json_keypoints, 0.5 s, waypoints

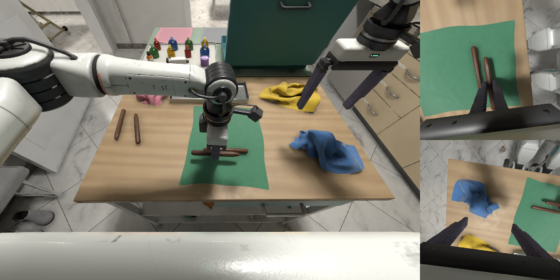R 491 -338 996, 0 0 -100, 0 100 0, 128. L 402 -18 868, 0 1 -100, -100 5 0, 16. Base. Head 0 55. Camera 142 0 1311, 57 0 -82, 0 -100 0
{"right": {"points": [490.6, -337.7, 1115.7, 490.5, -411.7, 995.7, 490.7, -263.7, 995.7]}, "left": {"points": [402.0, -19.1, 988.1, 383.8, -17.6, 868.2, 419.3, -19.4, 868.1]}, "base": [0.0, 0.0, 0.000], "head": [-0.001, 0.962]}

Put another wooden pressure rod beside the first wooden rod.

{"right": {"points": [490.5, -337.5, 1116.0, 490.5, -411.5, 995.9, 490.6, -263.5, 996.0]}, "left": {"points": [413.8, -55.3, 984.2, 400.2, -54.7, 864.2, 427.9, -56.1, 864.3]}, "base": [0.3, 0.0, 0.000]}
